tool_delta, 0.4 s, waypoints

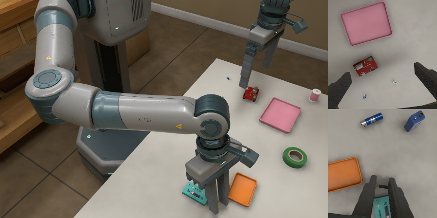R 132 636 320, 16 97 -21, -78 0 -62, 24. L 287 528 700, 0 100 0, -68 0 -73, 128. Camera 665, 0 70 72, 100 0 0

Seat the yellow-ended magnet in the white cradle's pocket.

R486484476516500441491 L500500500500500500500
